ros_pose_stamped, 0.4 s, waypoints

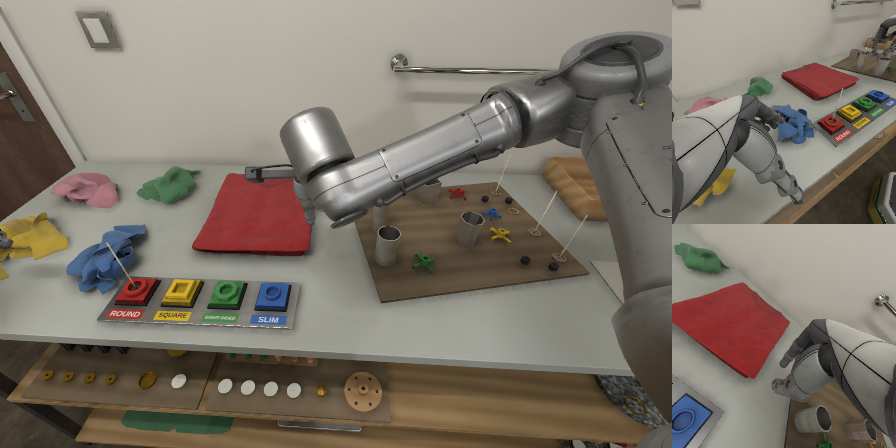R 618 -96 162, 7 -1 -100, 98 -18 7, 11, tips 15 32 134, 16 70 136, 7 47 80, -10 43 71. L 640 490 147, -26 -43 -87, -85 53 0, 104, tips 9 10 133, 25 -112 135, 7 -113 135, -11 -113 131. Base. Head -15 40. Camera 138 -20 536, 74 -20 -64, -26 -97 0
right_pose: {position: {x: 0.6182, y: -0.0958, z: 0.1623}, orientation: {x: 0.768, y: 0.639, z: 0.021, w: 0.025}}
right_gripper: {position: 0.0108}
right_thumb: {thumb_x: 0.0154, thumb_y: 0.0315, thumb_z: 0.1341}
right_index: {index_x: 0.0164, index_y: 0.0702, index_z: 0.1355}
right_middle: {middle_x: 0.0070, middle_y: 0.0468, middle_z: 0.0800}
right_ring: {ring_x: -0.0104, ring_y: 0.0435, ring_z: 0.0711}
left_pose: {position: {x: 0.6397, y: 0.4904, z: 0.1465}, orientation: {x: 0.467, y: -0.845, z: 0.127, w: 0.226}}
left_gripper: {position: 0.1037}
left_thumb: {thumb_x: 0.0088, thumb_y: 0.0099, thumb_z: 0.1331}
left_index: {index_x: 0.0249, index_y: -0.1125, index_z: 0.1348}
left_middle: {middle_x: 0.0065, middle_y: -0.1126, middle_z: 0.1353}
left_ring: {ring_x: -0.0114, ring_y: -0.1132, ring_z: 0.1313}
base: {forward: 0.0000, left: 0.0000, turn_left: 0.000}
head: {pan: -0.260, tilt: 0.695}

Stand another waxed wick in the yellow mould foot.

right_pose: {position: {x: 0.6086, y: -0.2464, z: 0.1638}, orientation: {x: 0.772, y: 0.634, z: 0.019, w: 0.022}}
right_gripper: {position: 0.0110}
right_thumb: {thumb_x: 0.0150, thumb_y: 0.0311, thumb_z: 0.1341}
right_index: {index_x: 0.0163, index_y: 0.0702, index_z: 0.1354}
right_middle: {middle_x: 0.0069, middle_y: 0.0469, middle_z: 0.0802}
right_ring: {ring_x: -0.0104, ring_y: 0.0435, ring_z: 0.0712}
left_pose: {position: {x: 0.6398, y: 0.4903, z: 0.1464}, orientation: {x: 0.467, y: -0.846, z: 0.127, w: 0.226}}
base: {forward: -0.0001, left: -0.0001, turn_left: 0.000}
